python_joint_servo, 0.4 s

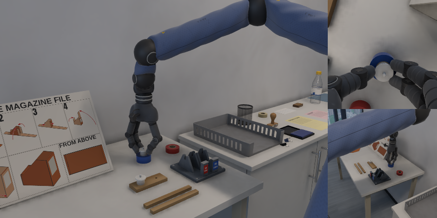R joints 110 11 -116 91 -67 18 150, 806 54 52, 3 1 -100, 94 33 3, 23, tips 0 -23 176, 15 23 178, -15 22 178. Torso joints 547. Camera -73 678 513, 74 -61 -28, -64 -77 -1
arm.servo_j([1.921, 0.198, -2.025, 1.587, -1.165, 0.308, 2.615])
arm.gripper.move(0.023)
arm.move_thumb(0.000, -0.023, 0.176)
arm.move_index(0.015, 0.023, 0.178)
arm.move_middle(-0.015, 0.022, 0.178)
torso.move(0.547)

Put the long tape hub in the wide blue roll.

arm.servo_j([1.914, 0.198, -2.026, 1.587, -1.162, 0.301, 2.615])
arm.gripper.move(0.008)
arm.move_thumb(0.000, -0.012, 0.172)
arm.move_index(0.015, 0.013, 0.175)
arm.move_middle(-0.015, 0.013, 0.175)
